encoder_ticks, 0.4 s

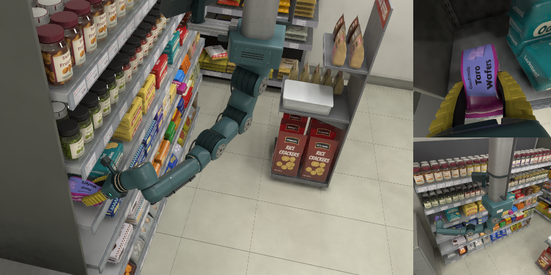R joints -64 20 49 28 -49 -73 68, 443 431 974, 81 0 -59, 1 -100 1, 55. Torso joints 281. Base. Camera -58 1291 2039, 11 -75 -65, -98 -20 6
1321,2273,2600,2370,1487,1215,2823,55,281,0,0,2048

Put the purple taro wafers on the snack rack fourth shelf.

1371,2363,2515,2311,1486,1294,2833,53,281,0,0,2048
